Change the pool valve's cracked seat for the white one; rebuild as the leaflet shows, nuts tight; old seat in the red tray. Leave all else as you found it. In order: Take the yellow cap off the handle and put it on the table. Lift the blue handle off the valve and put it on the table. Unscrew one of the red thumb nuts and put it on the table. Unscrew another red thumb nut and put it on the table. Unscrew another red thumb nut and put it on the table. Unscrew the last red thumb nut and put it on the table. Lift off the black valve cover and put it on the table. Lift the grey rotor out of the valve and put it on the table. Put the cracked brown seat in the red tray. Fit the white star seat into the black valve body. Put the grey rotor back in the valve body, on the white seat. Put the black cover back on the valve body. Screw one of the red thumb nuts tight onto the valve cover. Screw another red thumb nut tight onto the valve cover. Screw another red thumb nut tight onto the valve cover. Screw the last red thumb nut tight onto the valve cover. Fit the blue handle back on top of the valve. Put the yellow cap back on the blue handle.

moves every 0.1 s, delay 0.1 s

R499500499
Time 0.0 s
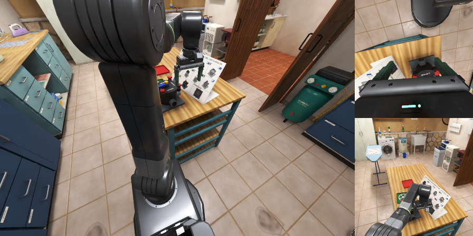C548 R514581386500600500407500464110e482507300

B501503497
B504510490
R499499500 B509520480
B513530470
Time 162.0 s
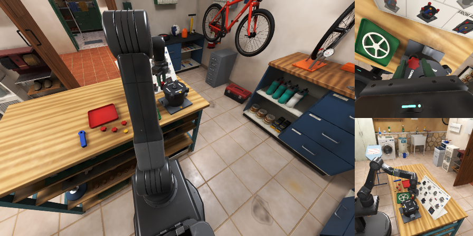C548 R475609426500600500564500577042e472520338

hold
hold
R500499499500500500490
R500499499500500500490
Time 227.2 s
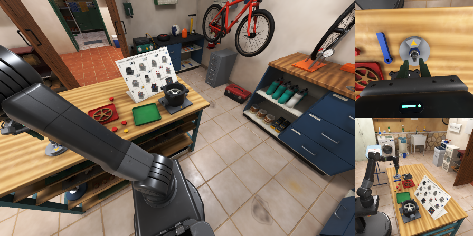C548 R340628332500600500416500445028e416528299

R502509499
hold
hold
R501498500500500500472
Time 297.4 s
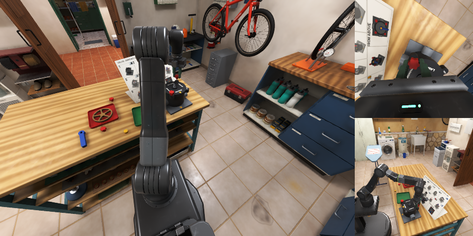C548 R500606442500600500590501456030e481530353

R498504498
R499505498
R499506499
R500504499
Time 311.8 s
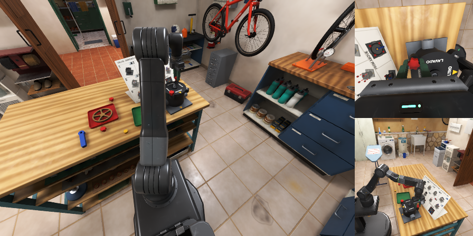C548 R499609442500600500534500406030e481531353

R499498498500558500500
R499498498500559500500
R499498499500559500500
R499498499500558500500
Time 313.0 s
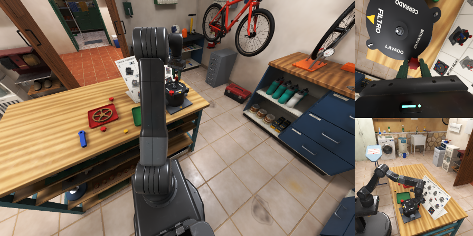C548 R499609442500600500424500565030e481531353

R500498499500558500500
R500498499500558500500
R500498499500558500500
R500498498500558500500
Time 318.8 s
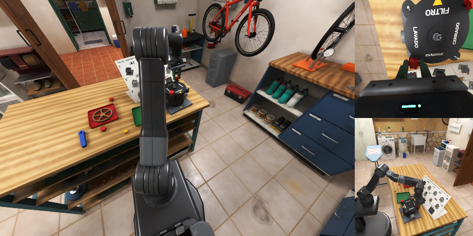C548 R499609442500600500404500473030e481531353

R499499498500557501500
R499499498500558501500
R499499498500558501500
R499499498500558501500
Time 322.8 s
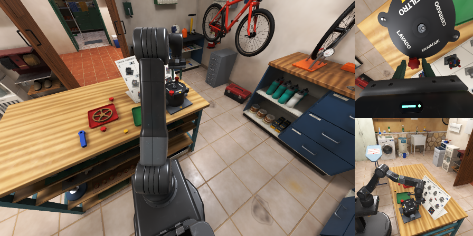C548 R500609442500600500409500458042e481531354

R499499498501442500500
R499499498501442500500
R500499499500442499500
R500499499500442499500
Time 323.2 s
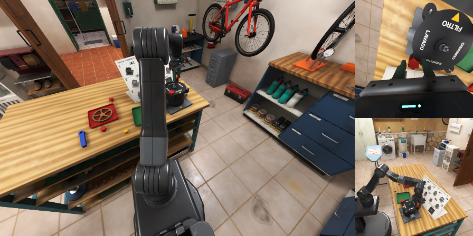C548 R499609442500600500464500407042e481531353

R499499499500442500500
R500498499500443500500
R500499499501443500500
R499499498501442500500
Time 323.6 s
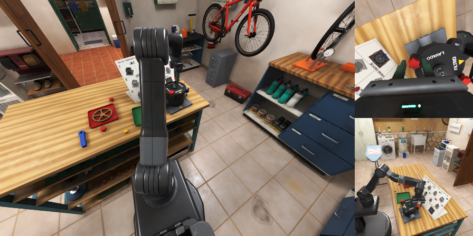C548 R500609442500600500548500412042e481531353

R499499498500446500460
R499499499500466500460
R500500499500488500460
R500499499
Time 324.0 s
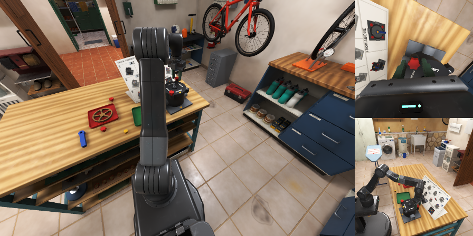C548 R499609442500600500585500448040e481531353

R500499499500501500460
hold
hold
hold
R499499499500522500500
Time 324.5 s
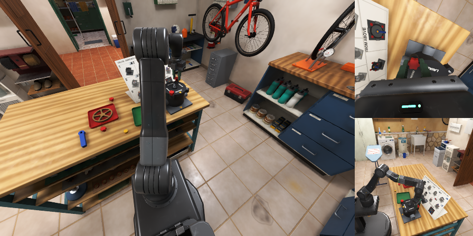C548 R500609442500600500585500447030e481531353

R499499499500544500500
R499499499500552500500
R500499499500553500500
R500499499500553500500
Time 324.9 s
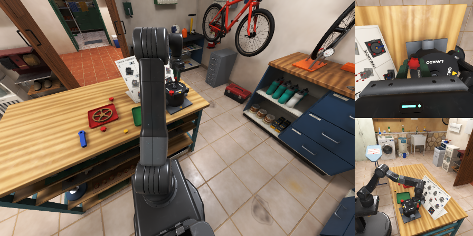C548 R499609442500600500538500408030e481531353

R500499499500553500500
R499499499500553500500
R499499499500553500500
R499499499500554500500
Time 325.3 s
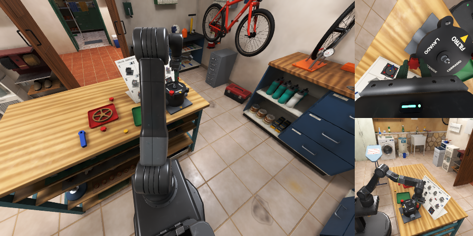C548 R499609442500600500460500408030e481531353

R499499499500554500500
R500499499500553500500
R500499499500553500500
R500499499500553500500
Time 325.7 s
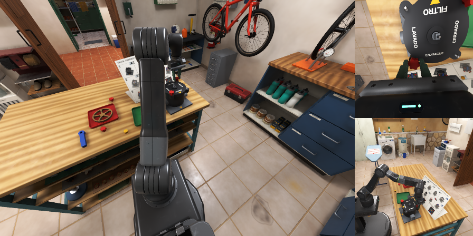C548 R499609442500600500403500475030e481531353

R499499499500553500500
R499499499500553500500
R499499499500553500500
R500499499500553500500
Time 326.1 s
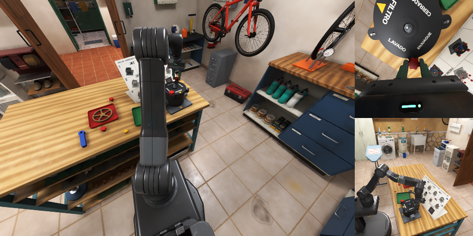C548 R499609442500600500410500543030e481531353

R500499499500553500500
R500499499500553500500
R500499499500553500500
R500499499500553500500
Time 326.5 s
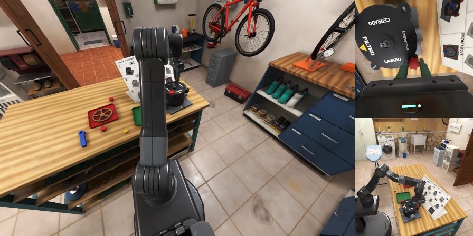C548 R500610442500600500478500597030e481531354

R499499499500554500500
R499499499501554500500
R499499499501550500500
R500499499500532500500
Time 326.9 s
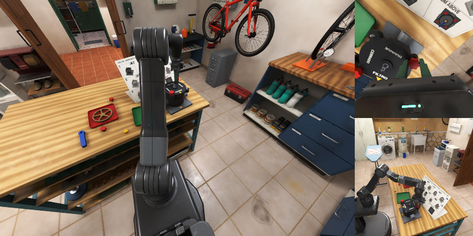C548 R499610442500600500552500585030e481531353

hold
R499499499500497500500
hold
hold
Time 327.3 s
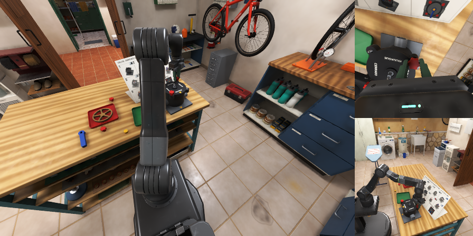C548 R499610442500600500558500582030e481531354

hold
hold
R500499499500498500514
hold
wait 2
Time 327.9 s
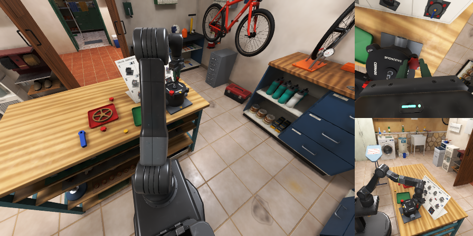C548 R499610442500600500557500582044e481531354

hold
R499499498
hold
hold
R498488498501498500500
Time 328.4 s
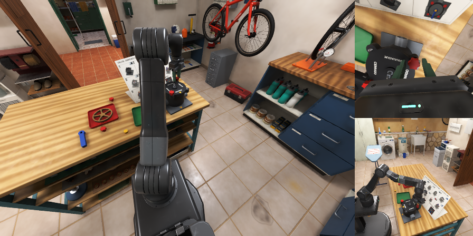C548 R499610442500600500556500583044e481531354

R495478495501494500500
R481480483500484500500
R467489473500475500500
R460495467500470500500
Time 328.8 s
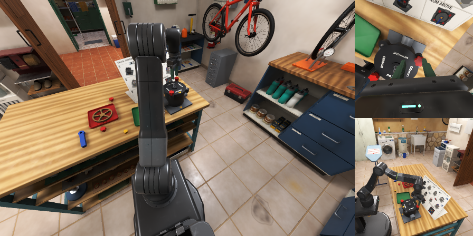C548 R492603436500600500536500593044e478525346

R460500466500469500500
R459503466500469500500
R459504466500469500500
R460505466500469500500
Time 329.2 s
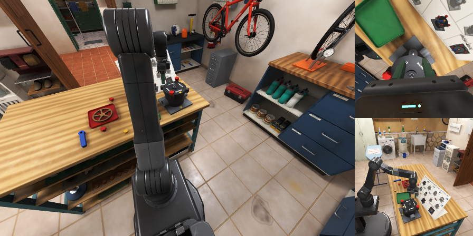C548 R474604422500600501489499599044e472518333

R460507467499469500500
R460507467499469500500
R460508467500469500500
R460508466500469501500
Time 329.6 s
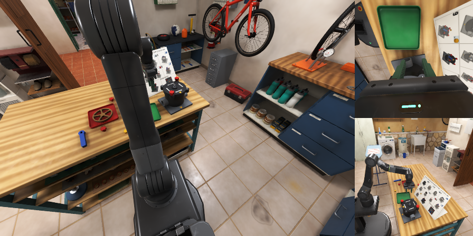C548 R456607408501600500445500583044e467514322

R460509466499469501500
R461509467500469500500
R461510467500469500500
R461510467500470500500
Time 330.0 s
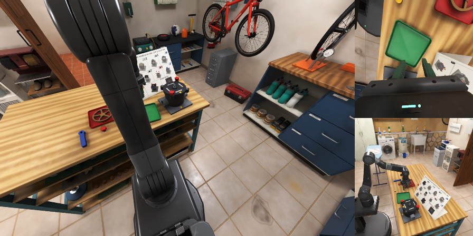C548 R437612392501600501410500544044e463512314

R461511468500470501500
R461512467499469501500
R461512467499469500500
R461513468500469500500
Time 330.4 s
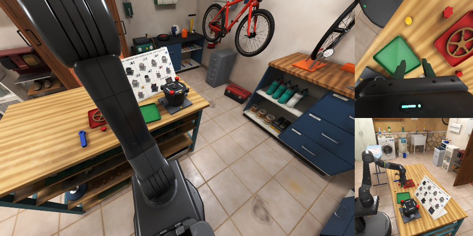C548 R422617380501600500400501504044e459511309

R462514468500469501500
R462515468499469501500
R462515468499469500500
R463518469500469500500
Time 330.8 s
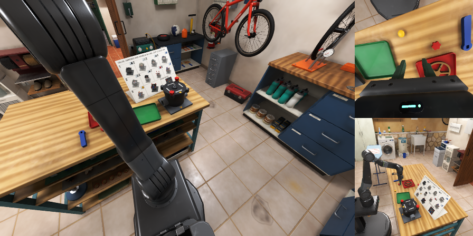C548 R402625364501600500412501452044e452512307

R465520471500470501500
R473520477500475501500
R483518485500482500500
R492511493499490500500
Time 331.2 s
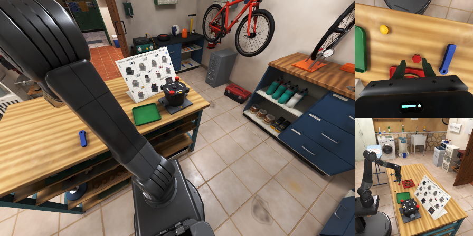C548 R393632356501600501432501427044e444515306

hold
R501499500500500501500
hold
hold
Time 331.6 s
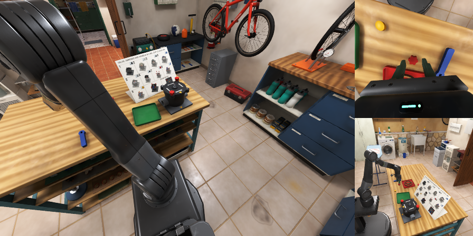C548 R392633356500600500434500425044e443515307

hold
hold
R502500500
R502500501
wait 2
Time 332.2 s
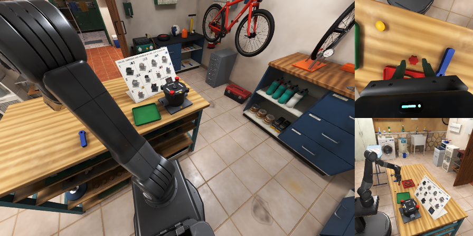C548 R392633356500600500434500425044e443515307

hold
R499511502500502500500
R497523505500503500500
R498524504
R500516501
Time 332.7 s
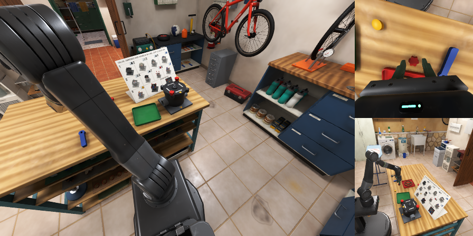C548 R391641357500600500432500427044e438518310

R502508499
hold
hold
R501499500500500500460
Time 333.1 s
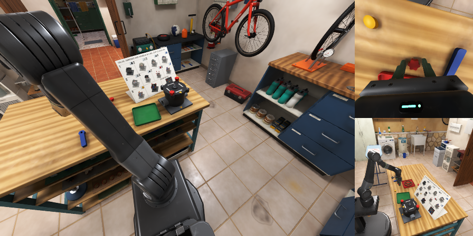C548 R391643357500600500432500427044e437519311

R500499500500500500460
R500499500500500500460
R501499499500500500469
hold
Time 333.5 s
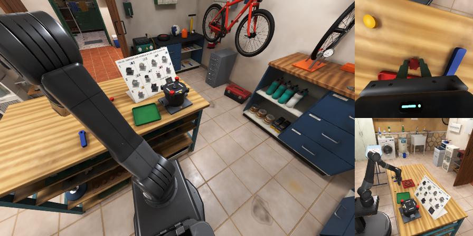C548 R391643357500600500432500427030e437519311

hold
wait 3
R507488503500497500500
R515476507500494500500
R528471513500489501500
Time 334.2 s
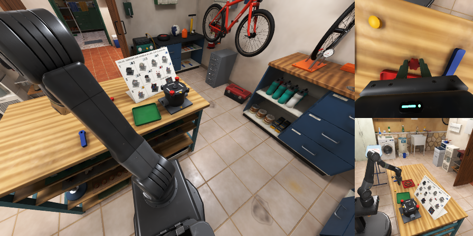C548 R395637359500600500437500423030e441516310

R539473518500484500500
R545475521500482500500
R546476522500482500500
R546477522500482499500
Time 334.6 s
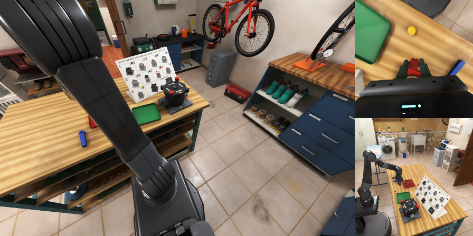C548 R412627367499600500456499410030e454512308

R547478522501482499500
R547479522501482499500
R547479522500482499500
R547480523500482499500
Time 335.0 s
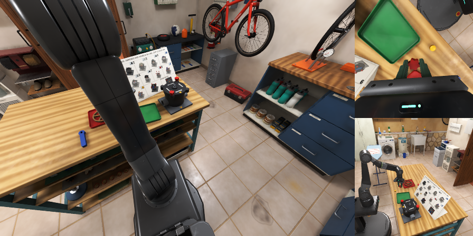C548 R432618377500600500482500402030e464509306

R547481523501481499500
R548481522501481499500
R548481523500482500500
R548482523500482500500
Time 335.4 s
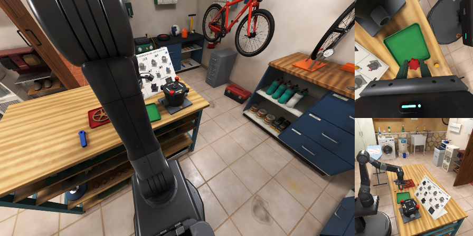C548 R455609388499600500514500401030e470509306

R548483524500482499500
R548484524500482499500
R548485524500482499500
R548485523501482499500
